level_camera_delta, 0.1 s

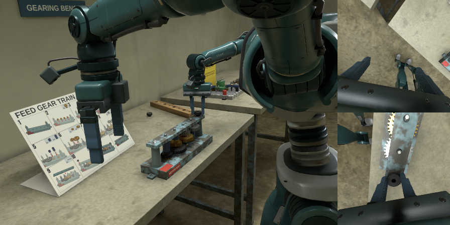R 101 355 1108, 0 100 0, -98 0 18, 31. L -125 202 477, 0 100 0, 13 0 99, 110. Base. Camera 492, -2 30 95, 100 6 0

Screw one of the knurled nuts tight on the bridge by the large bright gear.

R500500500500495500469 L500501500 B500500500
